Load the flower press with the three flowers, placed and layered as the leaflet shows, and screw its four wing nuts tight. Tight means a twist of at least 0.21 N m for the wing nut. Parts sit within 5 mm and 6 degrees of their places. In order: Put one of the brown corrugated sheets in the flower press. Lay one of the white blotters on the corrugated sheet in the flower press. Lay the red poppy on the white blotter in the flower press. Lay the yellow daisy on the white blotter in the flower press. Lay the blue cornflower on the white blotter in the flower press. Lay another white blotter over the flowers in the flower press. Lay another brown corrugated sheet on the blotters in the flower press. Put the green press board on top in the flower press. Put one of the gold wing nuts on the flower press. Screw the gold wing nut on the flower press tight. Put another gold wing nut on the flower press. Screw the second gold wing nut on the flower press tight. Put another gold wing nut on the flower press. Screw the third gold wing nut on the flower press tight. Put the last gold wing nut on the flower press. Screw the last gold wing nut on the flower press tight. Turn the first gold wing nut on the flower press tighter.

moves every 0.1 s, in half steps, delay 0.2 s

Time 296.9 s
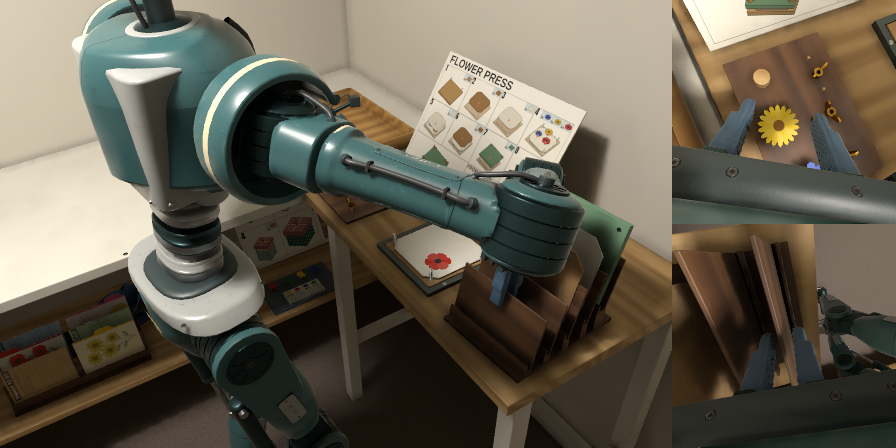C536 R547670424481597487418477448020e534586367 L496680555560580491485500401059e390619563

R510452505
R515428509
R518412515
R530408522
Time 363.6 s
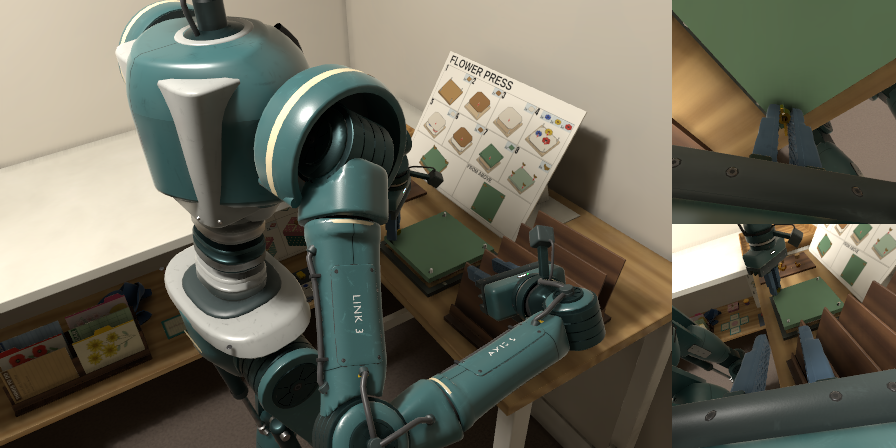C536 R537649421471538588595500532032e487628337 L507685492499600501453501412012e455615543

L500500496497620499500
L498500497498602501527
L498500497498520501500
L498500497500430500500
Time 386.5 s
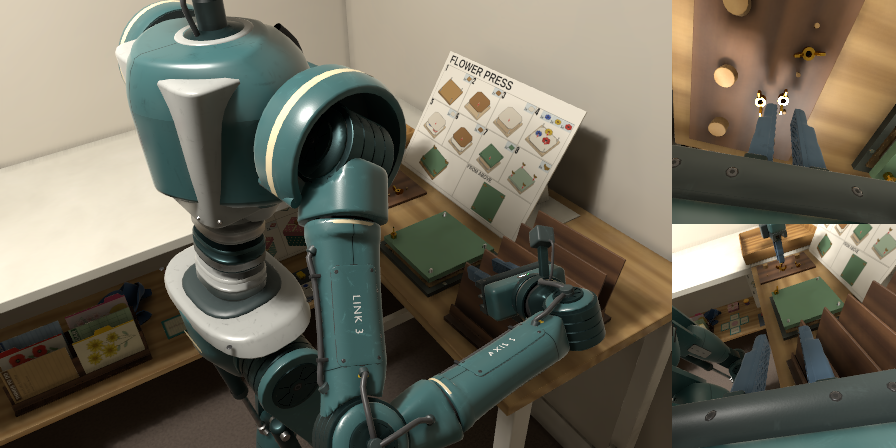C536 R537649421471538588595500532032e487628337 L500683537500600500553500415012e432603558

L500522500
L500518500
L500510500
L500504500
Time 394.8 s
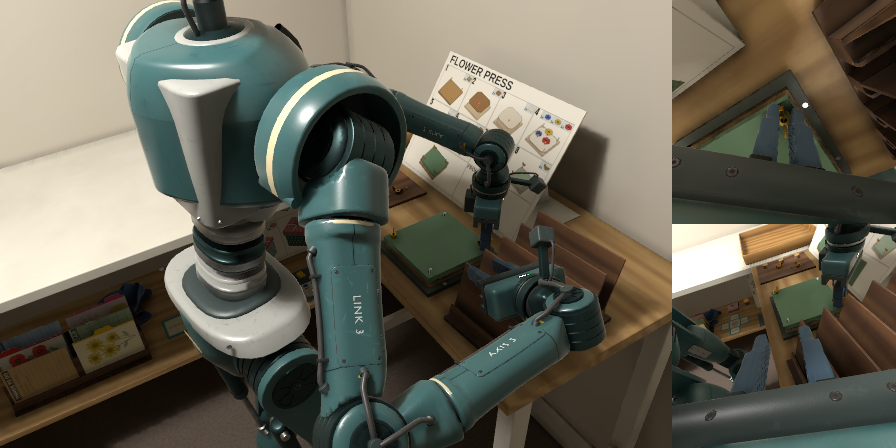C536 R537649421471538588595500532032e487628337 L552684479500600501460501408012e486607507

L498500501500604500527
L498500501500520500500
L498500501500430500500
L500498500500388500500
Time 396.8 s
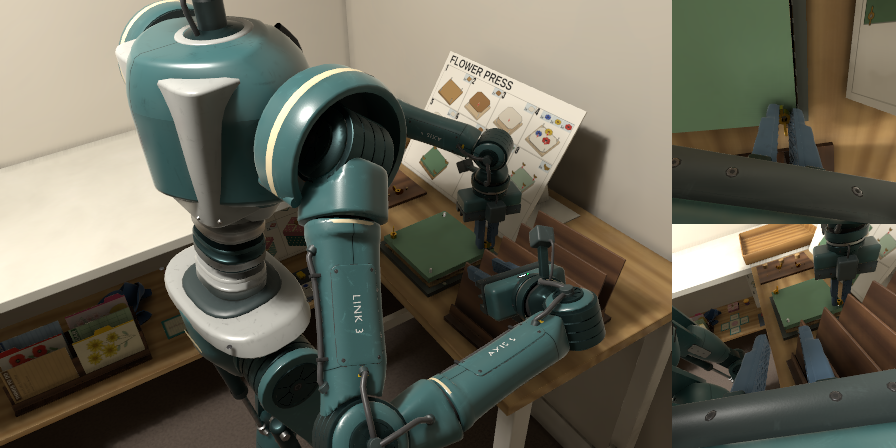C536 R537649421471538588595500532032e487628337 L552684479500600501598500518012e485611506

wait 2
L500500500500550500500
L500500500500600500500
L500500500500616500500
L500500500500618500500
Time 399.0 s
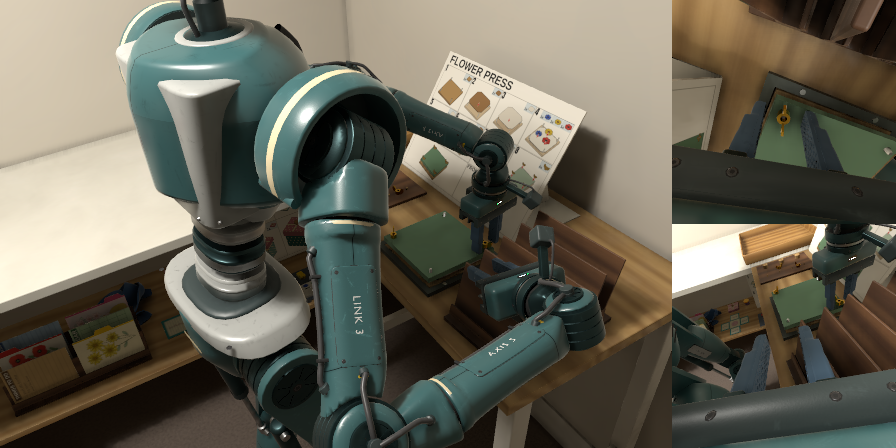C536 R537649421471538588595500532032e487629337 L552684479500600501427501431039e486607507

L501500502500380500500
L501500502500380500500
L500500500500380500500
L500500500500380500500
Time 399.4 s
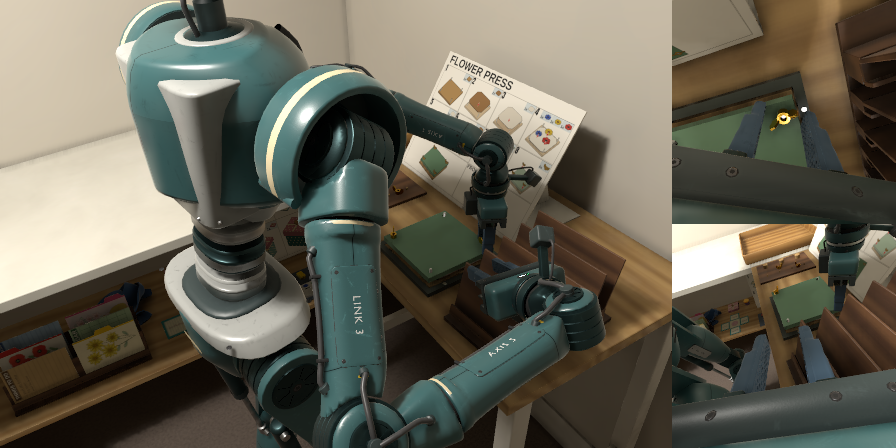C536 R537649421471538588595500532032e487628337 L552684479500600501509501400039e486608507

L500500500500382500500
L500500500500382500462
L500500500500380500500
L500500500500396500500e496514493
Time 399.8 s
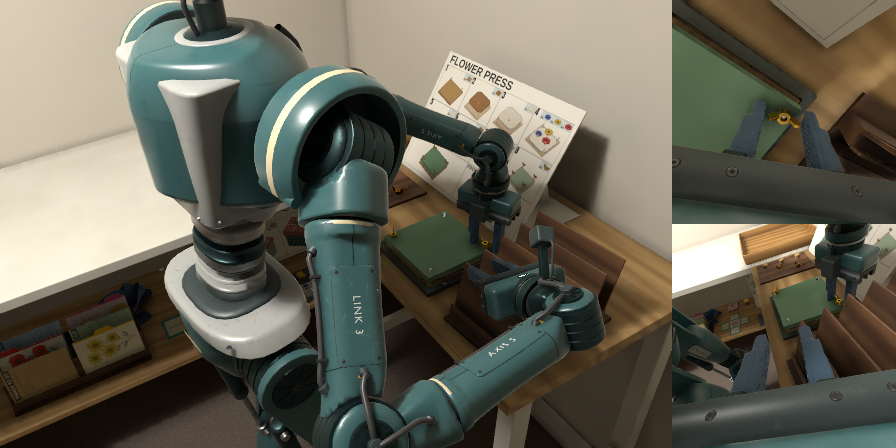C536 R537649421471538588595500532032e487628337 L552684479500600501583500445039e485609507

L500500500500480500500
L500500500500570500500
L500500500500612500500
L500500500500620500500
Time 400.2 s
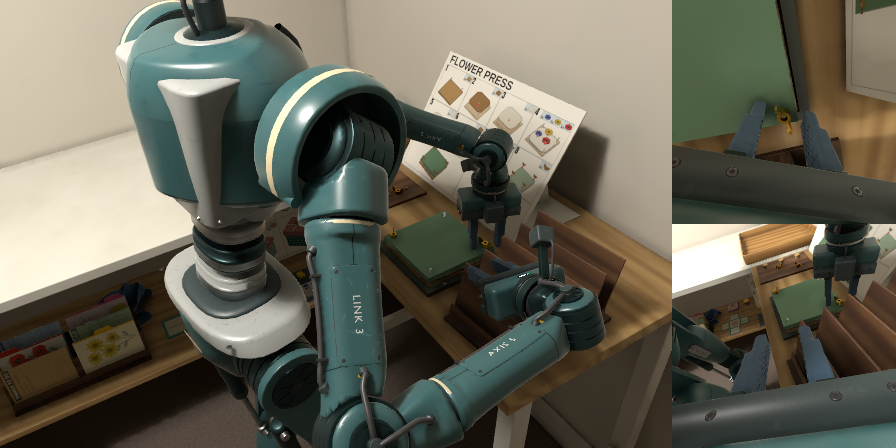C536 R537649421471538588595500532032e487628337 L552684479500600501600500500039e484611506

L500500500500620500500
L500500500500618500500
L500500500500618500500
L500500500500618500500
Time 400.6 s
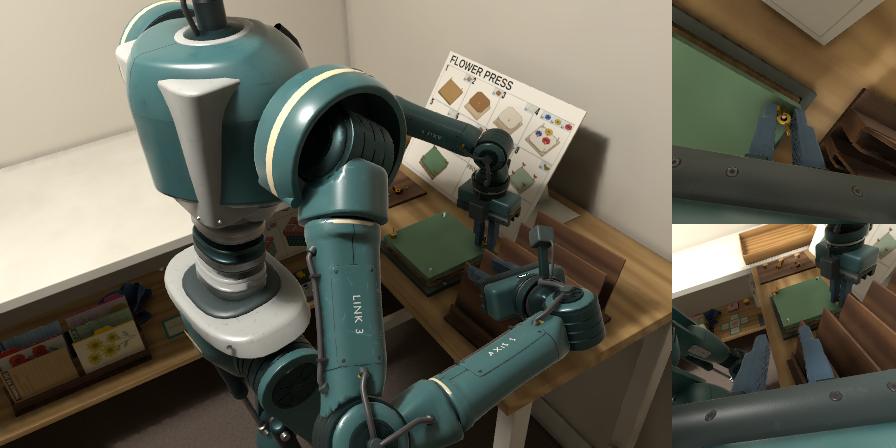C536 R537649421471538588595500532032e487628337 L552684479500600501565501424012e485609506

L500500500500620500500
L500500500500620500500
L500500500500620500500
L500500500500620500500
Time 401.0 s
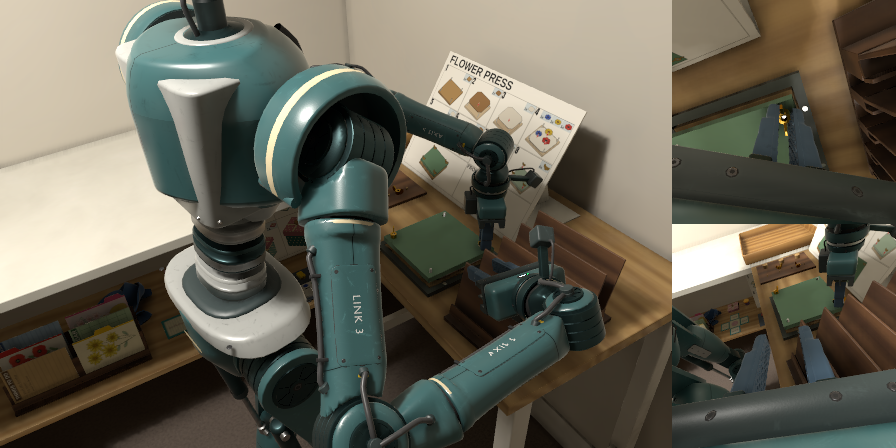C536 R537649421471538588595500532032e487628337 L552684479500600501470501404012e486607507

L499500498500618500500
L499500498500602500527
L499500498500520500500
L500500500500432500500
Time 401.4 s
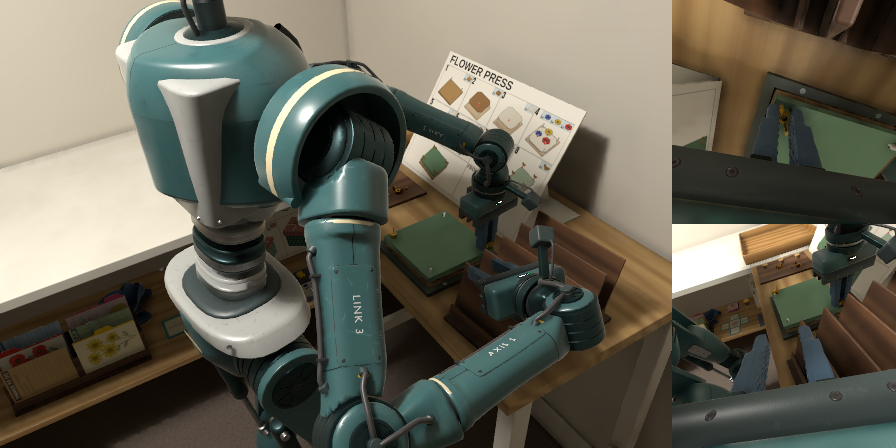C536 R537649421471538588595500532032e487628337 L552684479500600502411501454012e487606507

L501500502500390500500
L501500502500380500500
L500500500500380500500
L500500500500380500500
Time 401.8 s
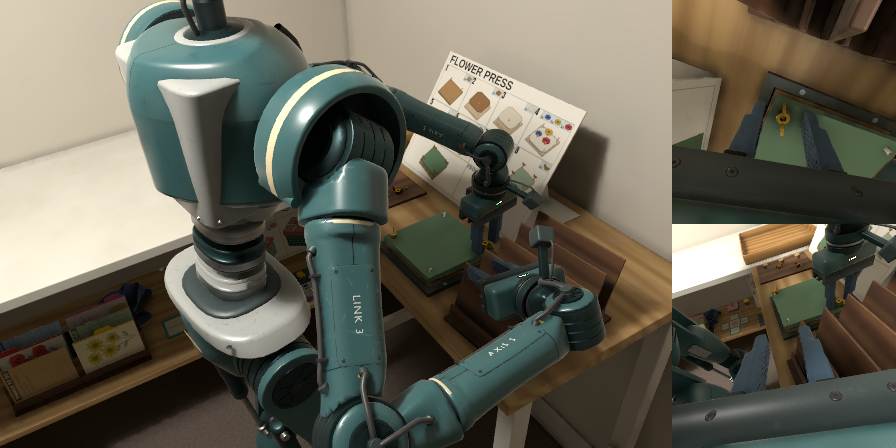C536 R537649421471538588595500532032e487628337 L552684479500600501427501431039e487606507

L500500500500380500500e494514499
L500500500500382500500
L500500500500382500500
L501500502500382500500
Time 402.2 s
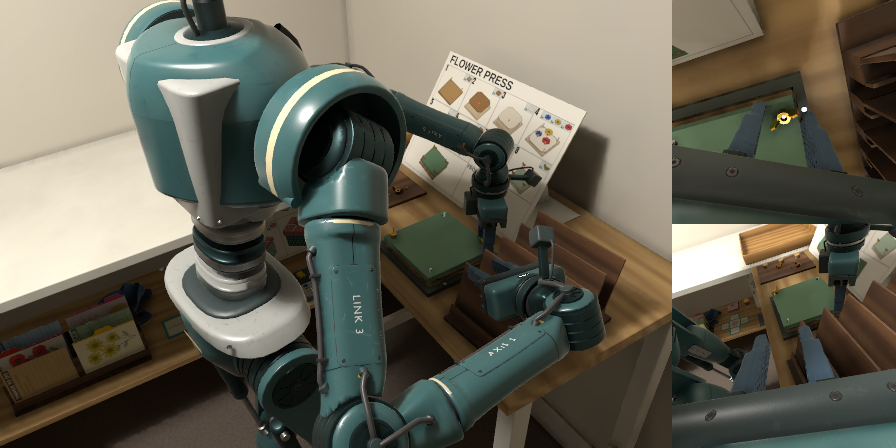C536 R537649421471538588595500532032e487628337 L552684479500600501509501400039e486608507

L501500502500380500500
L500500500501380502462
L500500500501380502500
L500500500500388500500
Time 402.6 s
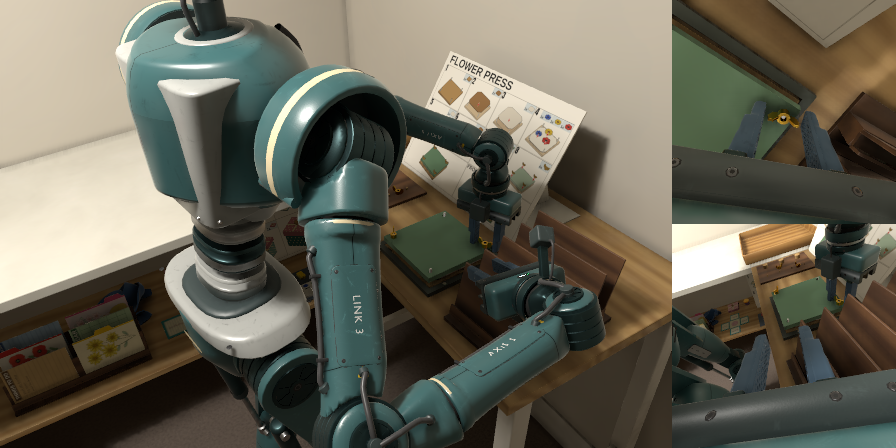C536 R537649421471538588595500532032e487628337 L552684479500600501583500444039e485610506

L500500500500430500500
L502500499500476500500
hold
hold
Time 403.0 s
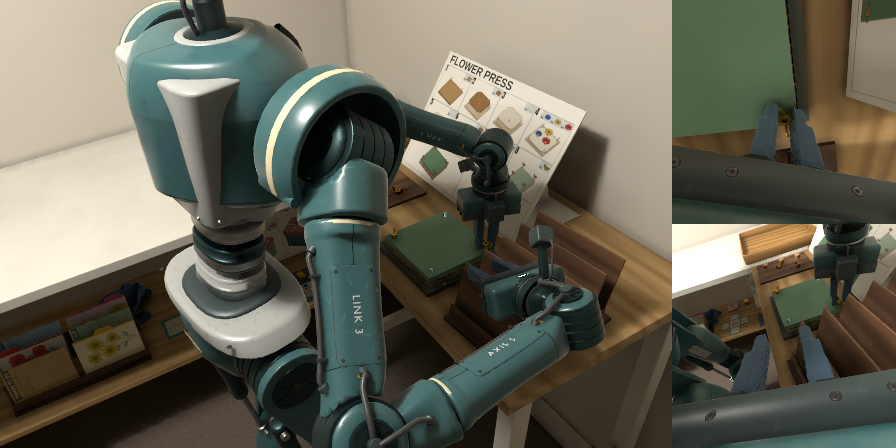C536 R537649421471538588595500532032e487628337 L552684479500600501599500516012e485611506

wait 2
L499500498500550500500
L499500498500600500500
L500500500500618500500
L499500498500618500500
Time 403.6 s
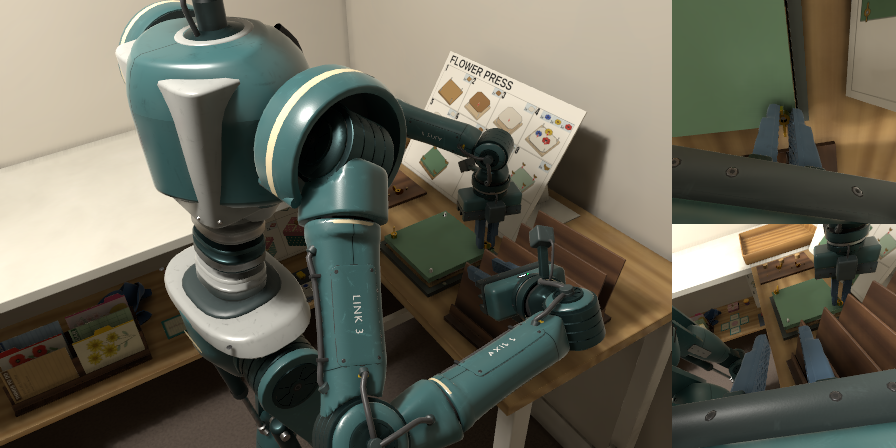C536 R537649421471538588595500532032e487628337 L552684479500600501600500503012e485611506

L497500499500620500500
L497500499500620500500
L497500499500618500500
L497500499500618500500
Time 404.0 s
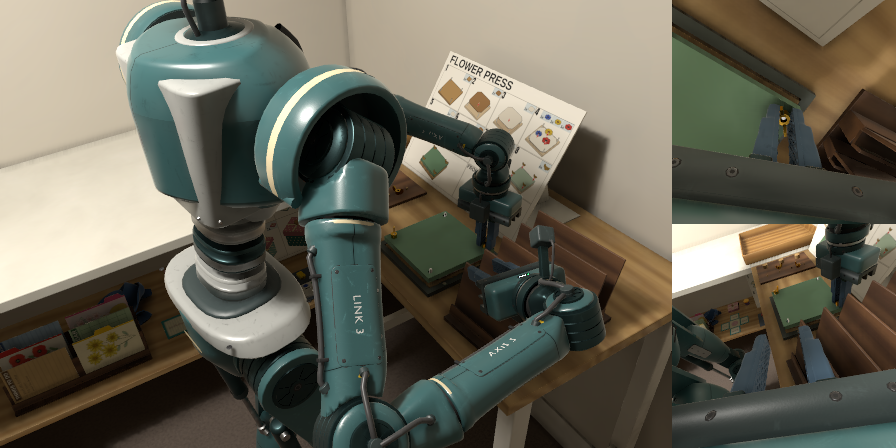C536 R537649421471538588595500532032e487628337 L553684479501600502556501417012e486608507

L497500499501620502500
L496500500501620502500
L497500502501618502500
L497500502501620502500
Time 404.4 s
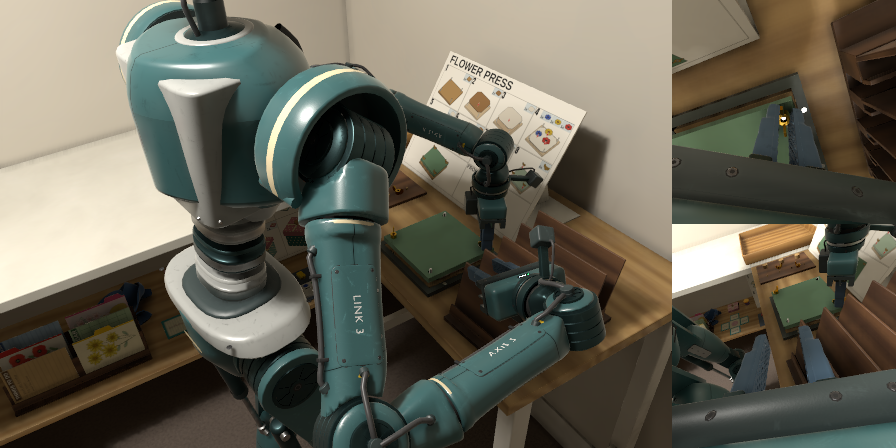C536 R537649421471538588595500532032e487628337 L553684479501600501481502402012e486607507

L497500502501618502500
L497500502500604500527
L498500501500522500500
L501500502501432502500
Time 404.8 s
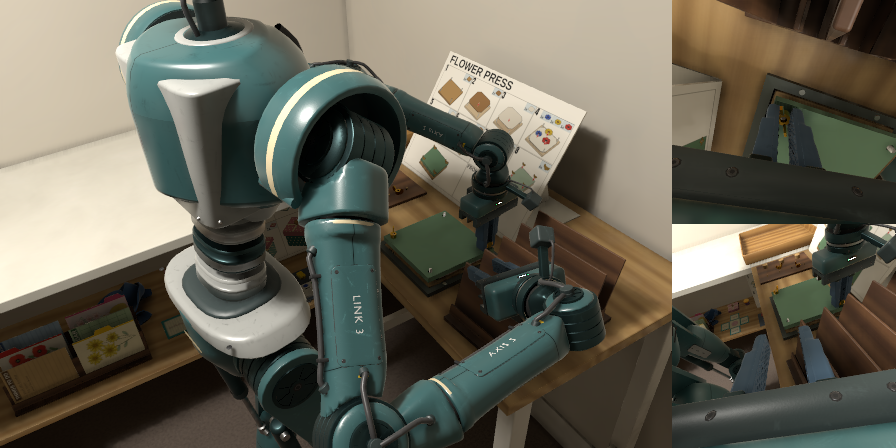C536 R537649421471538588595500532032e487628337 L552684479501600501412501453012e487606507

L500500500501388502500
L500500500500380500500e496510500
L500500500500382500500
L500500500500382500500
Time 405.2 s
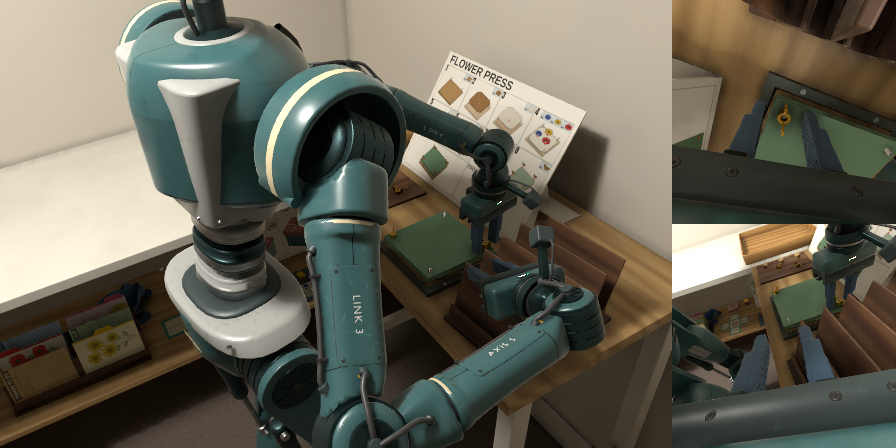C536 R537649421471538588595500532032e487628337 L552684479500600502428501431039e487606507

L500500500500382500500
L501500502500380500500
L501500502500378500500
L500500500500380500500
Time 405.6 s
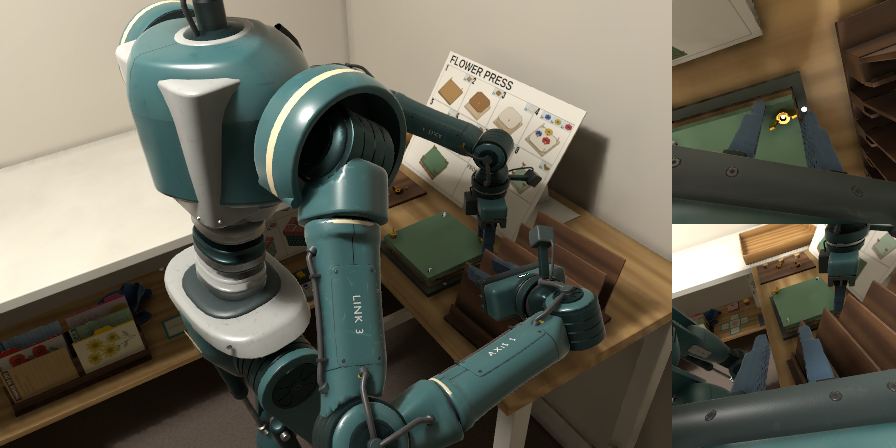C536 R537649421471538588595500532032e487628337 L552684479500600501508501400039e486608507

L500500500500382500500
L500500500501380502462
L500500500501382502500e493514493
L500500500500398500500
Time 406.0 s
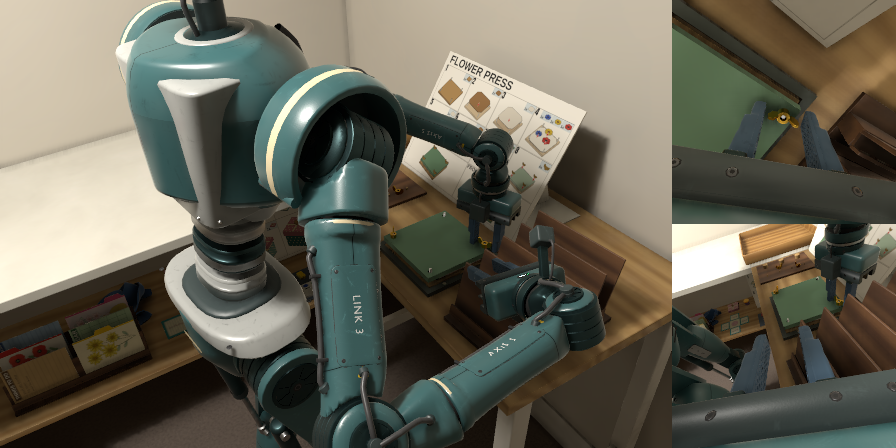C536 R537649421471538588595500532032e487628337 L552684479500600501583500445039e485609507

L500500500500482500500
L503500498500570500500
L499500498500612500500
L499500498499620498500
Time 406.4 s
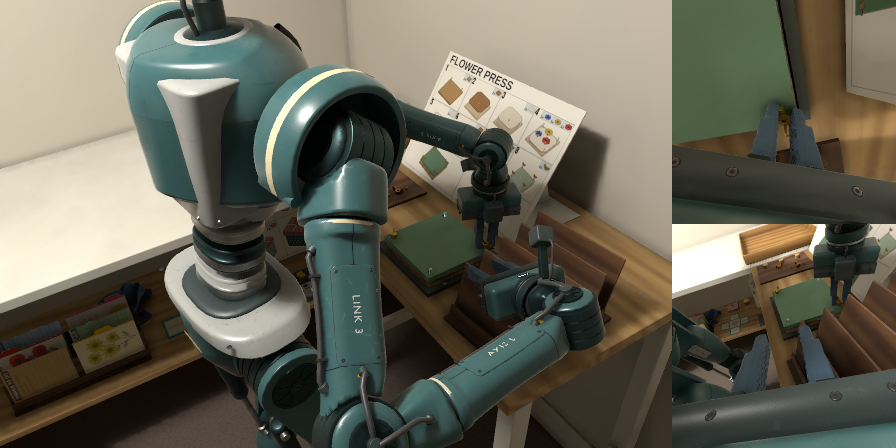C536 R537649421471538588595500532032e487628337 L552684479500600501600500500012e485611506

L499500498500620500500
L497500499500620500500
L497500499500618500500
L497500499500620500500
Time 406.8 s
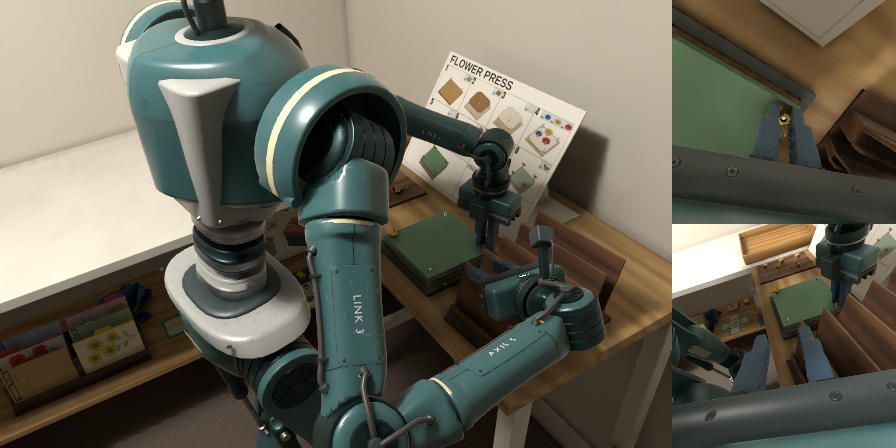C536 R537649421471538588595500532032e487628337 L553684479500600501565501424012e485609506

L497500499501618502500
L497500499501620502500
L496500500500620500500
L497500502500620500500
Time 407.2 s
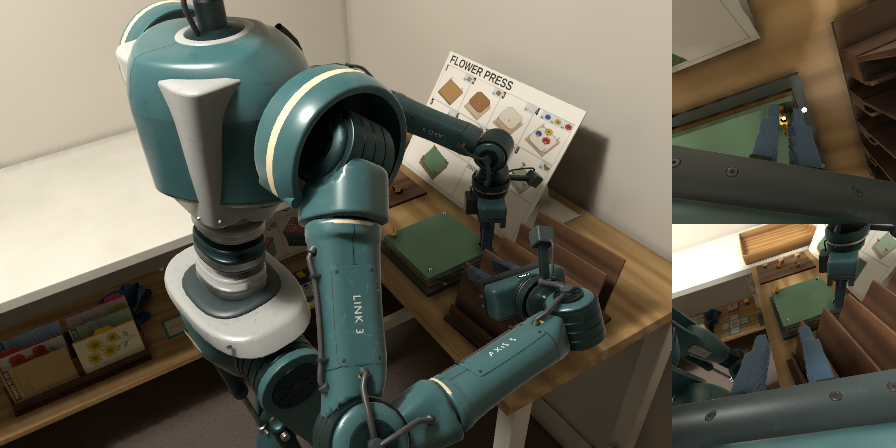C536 R537649421471538588595500532032e487628337 L553684479501600501482501402012e486607507

L497500502501620502500
L497500502501602502527
L499500503501520502500
L501500502500430500500
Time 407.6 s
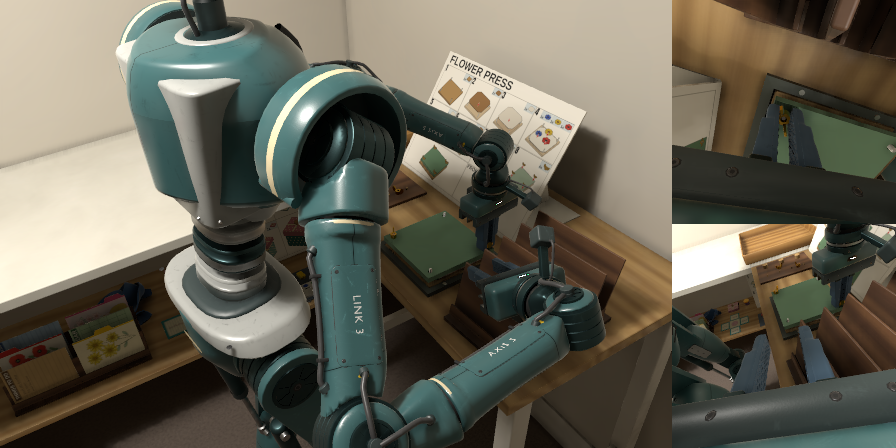C536 R537649421471538588595500532032e487628337 L552684479501600501411501453012e487606507

L500500500500390500500
L500500500500382500500
L500500500500380500500
L500500500500380500500
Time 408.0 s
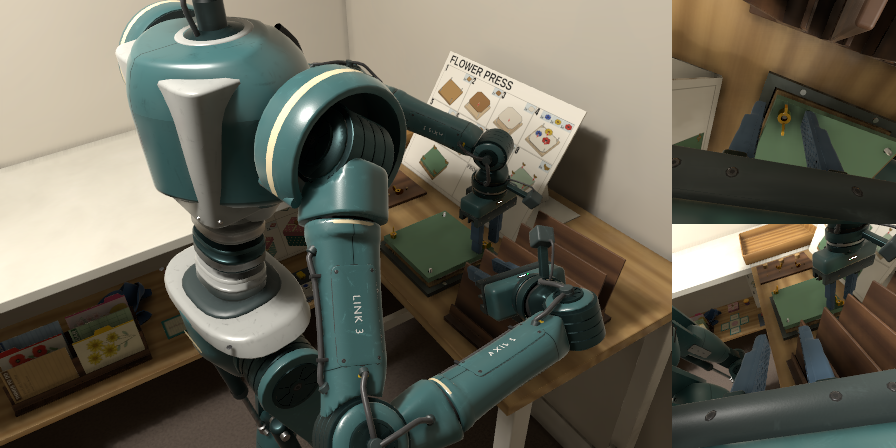C536 R537649421471538588595500532032e487628337 L552684479500600501427501431039e487606507

L498500501501382502500
L500500500501380502500e494514494
L502500499500380500500
L500500500500382500500
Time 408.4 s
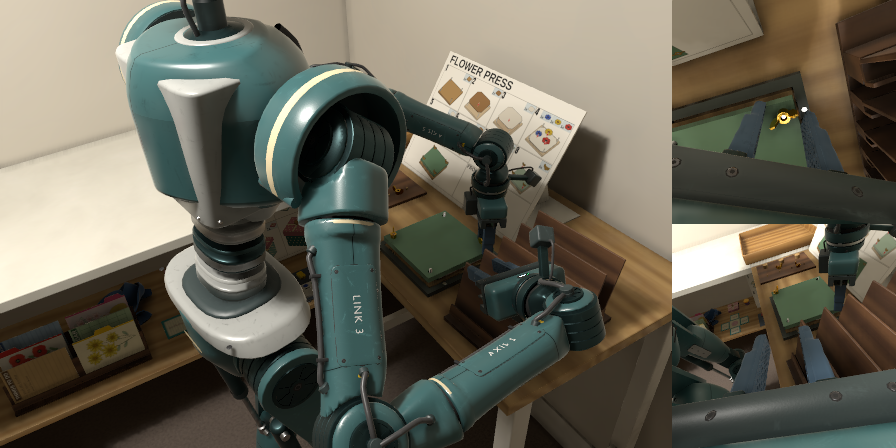C536 R537649421471538588595500532032e487628337 L552684479500600501508501400039e486607507

L501500502502382499500
L500500500500380500462
L500500500500382500500
L498500501500398500500
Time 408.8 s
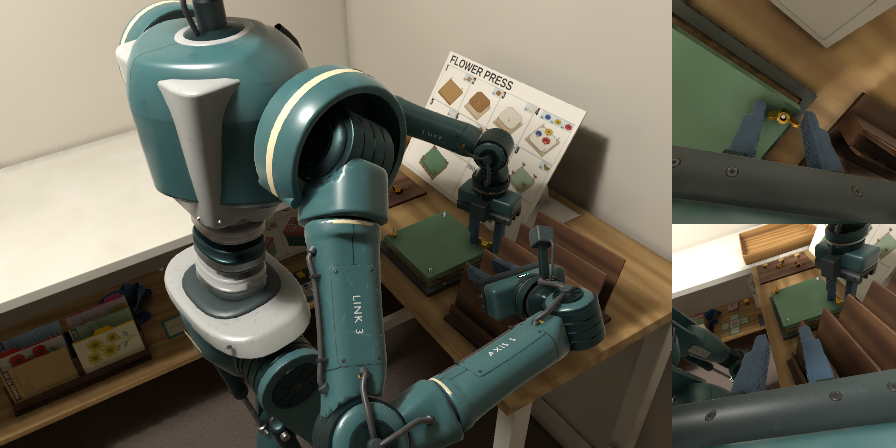C536 R537649421471538588595500532032e487628337 L552684479500600501583501445039e485610506

L500500500500480500500
L502500499500568500500
L500500500500610500500
L499500498500620500500
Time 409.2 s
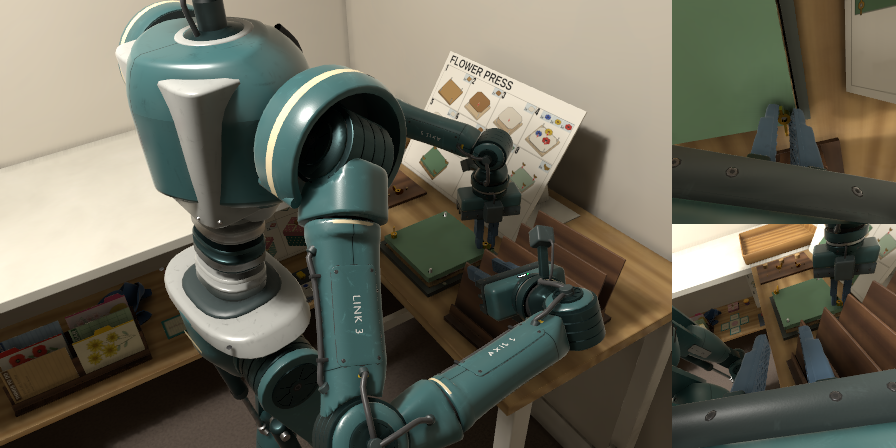C536 R537649421471538588595500532032e487628337 L552684479500600501600500500012e485611506

L499500498500622500500
L497500499500620500500
L497500499500620500500
L497500499500618500500
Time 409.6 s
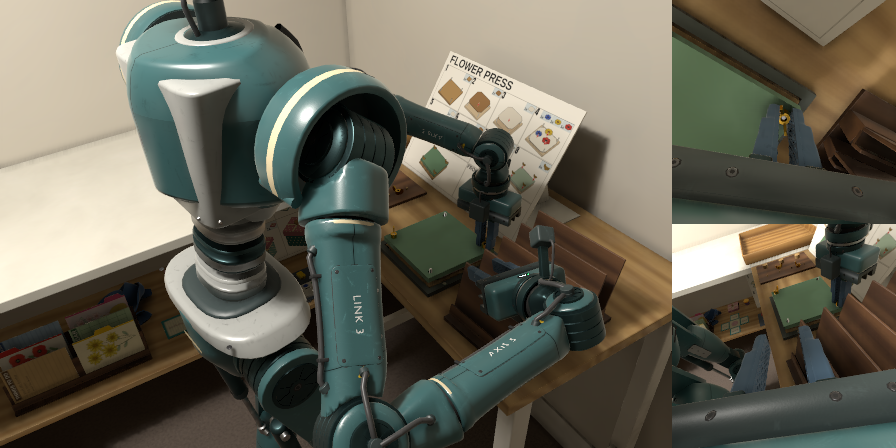C536 R537649421471538588595500532032e487628337 L552684479500600501565501424012e485609507

L497500499500620500500
L497500499500620500500
L497500499501620502500
L498500501501620502500
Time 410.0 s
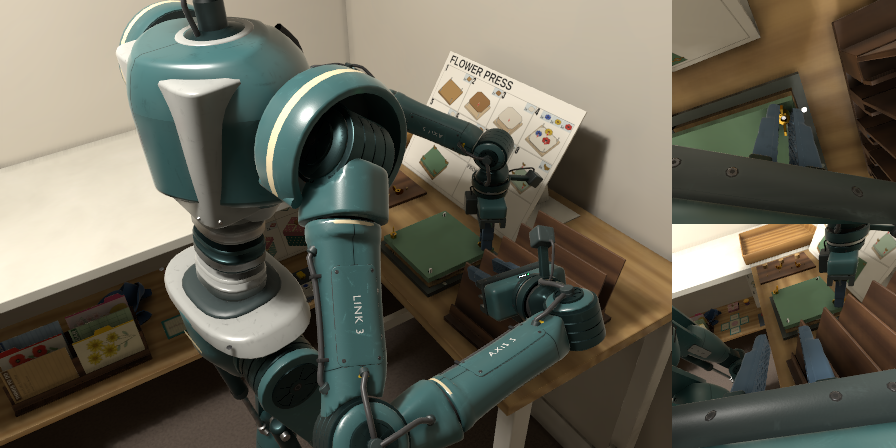C536 R537649421471538588595500532032e487628337 L553684479501600501482501402012e486607507

L498500501500620500500
L498500501500612500500
L498500501500568500500
L499500503500524500500
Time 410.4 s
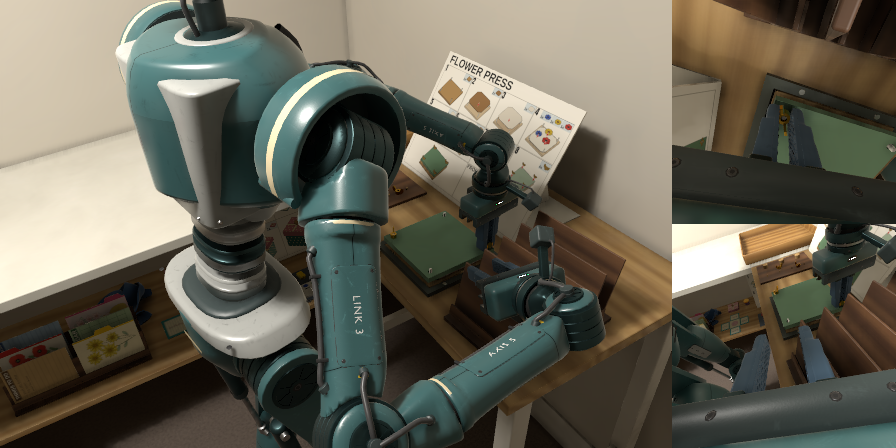C536 R537649421471538588595500532032e487628337 L552684479500600501411501454012e487606507

hold
hold
L499500503500450500527
L499500503500400500500
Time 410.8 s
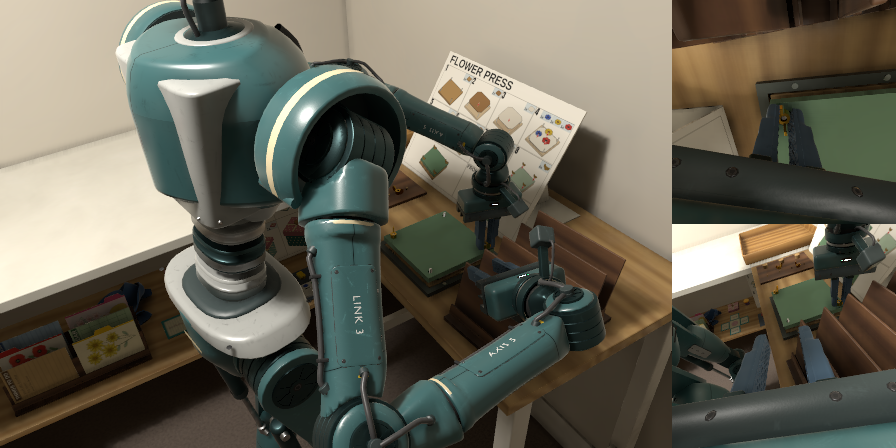C536 R537649421471538588595500532032e487628337 L552684479500600501401500483012e487605507

L500500500500382500500
L500500500500380500500
L499500498501380502500
L500500500501380502500e495512496
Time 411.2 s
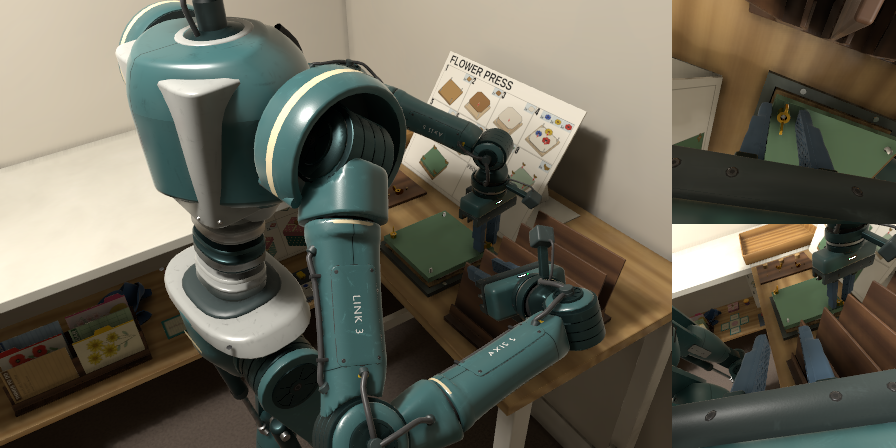C536 R537649421471538588595500532032e487628337 L552684479500600501427501431031e487606507

L502500499500380500500
L500500500500380500500
L500500500502380499500
L500500500502382499500
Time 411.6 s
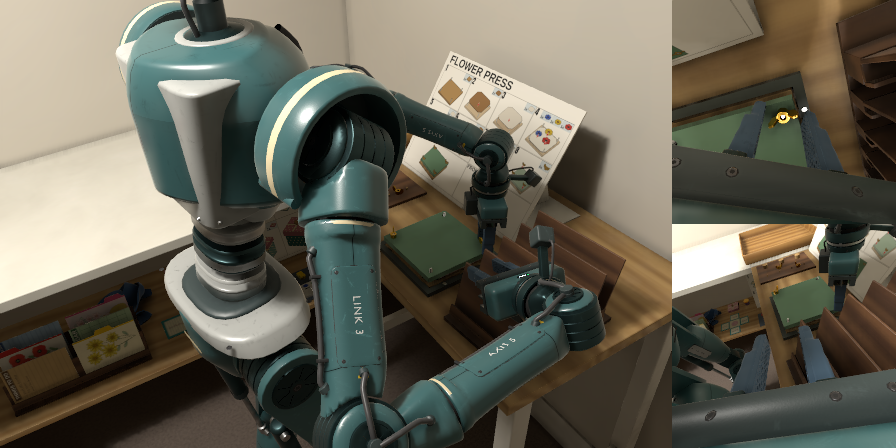C536 R537649421471538588595500532032e487629337 L552684479500600501509501400039e486608507

L500500500500380500500
L500500500500380500462
L500500500500380500500
L500500500500398500500
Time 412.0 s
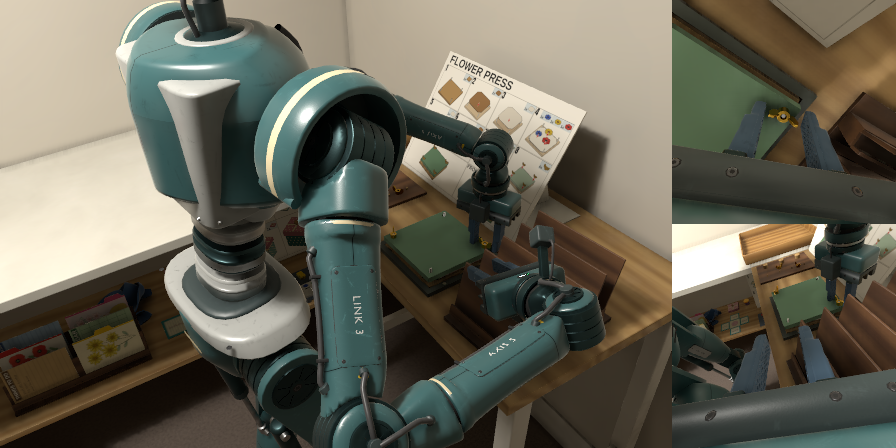C536 R537649421471538588595500532032e487629337 L552684479500600501583500445039e485610507

L500500500500480500500
L500500500500570500500
L500500500500612500500
L500500500500620500500
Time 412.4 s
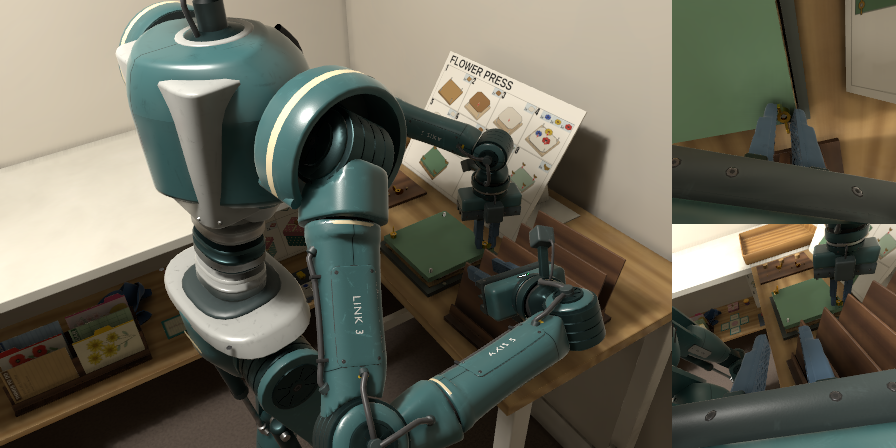C536 R537649421471538588595500532032e487629337 L552684479500600502600500500012e485611506

L500500500500620500500
L500500500500620500500
L500500500500618500500
L500500500500618500500
